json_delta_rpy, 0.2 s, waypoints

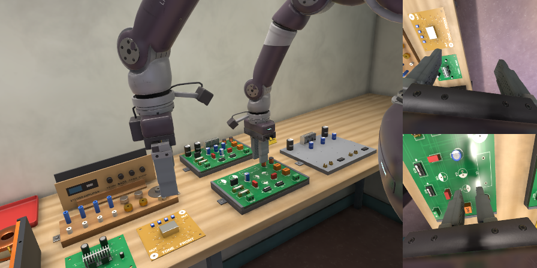R 451 -244 70, 0 1 -100, 82 -57 0, 24. L 494 179 235, 0 0 -100, -59 81 0, 94. Base. Camera 205 538 482, 47 -81 -36, -88 -46 -11

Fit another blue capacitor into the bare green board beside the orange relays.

{"right": {"position": {"x": -26.3, "y": -52.8, "z": 0.4}, "rotation": {"roll": -0.1, "pitch": 0.2, "yaw": 0.0}, "grip": 0.28}, "left": {"position": {"x": 0.0, "y": -0.6, "z": 0.2}, "rotation": {"roll": 0.1, "pitch": 0.0, "yaw": 0.0}}, "base": {"forward": 0.1, "left": 0.0, "turn_left": 0.0}}
